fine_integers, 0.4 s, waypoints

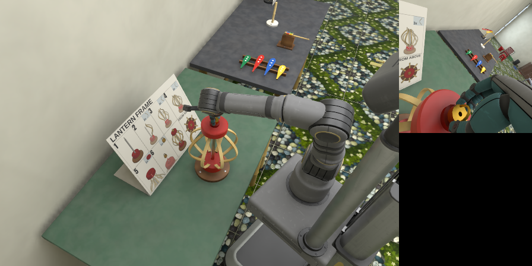R 411 116 304, 0 0 -100, 44 -90 0, 20, tips 12 22 104, 21 55 105, 6 55 105. Base. Camera -57 639 1066, 46 -44 -77, -69 -72 0
41103,11634,30426,-30605,-7043,-67,2039,1234,2229,10446,2070,5533,10543,577,5522,10476,0,0,0

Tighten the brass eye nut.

41186,11657,30533,-31122,4249,36,570,1607,4358,9737,1817,4434,10166,519,4600,10112,9,0,-1
